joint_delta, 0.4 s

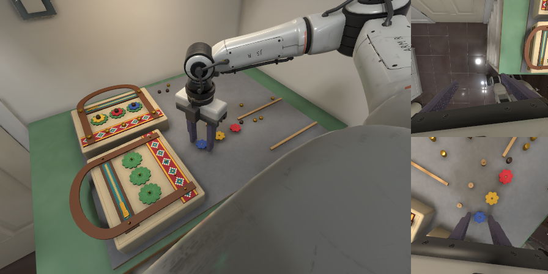R joints 99 60 -112 109 -90 75 -57, 429 -302 29, 0 0 -100, -97 -24 0, 51. L joints 145 60 -126 113 118 -93 45, 380 300 247, 0 0 -100, 0 -100 0, 128. Torso joints 373. Base. Head -41 48. Camera 129 -52 490, 50 -44 -75, -66 -75 0

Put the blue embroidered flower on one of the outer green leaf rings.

R499500500500499499500460 B500500500 E500500
